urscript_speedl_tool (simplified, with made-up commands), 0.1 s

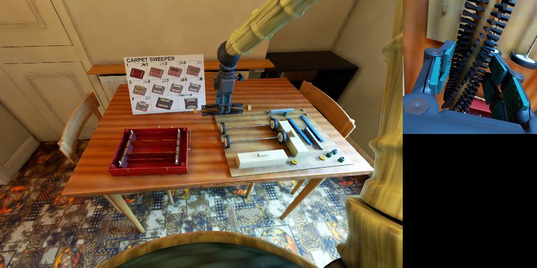R 100 453 650, -1 100 0, 9 0 -100, 51. Base. Head -8 44. Camera 1372, 0 70 71, 100 0 0

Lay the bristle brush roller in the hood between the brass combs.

speedl(in_tool([-0.223, 0.098, -0.005, 0.07, -0.05, 0.08]), a=5)
rq_move(161)
set_base([0.000, 0.000, 0.00])
set_head([0.00, 0.00])
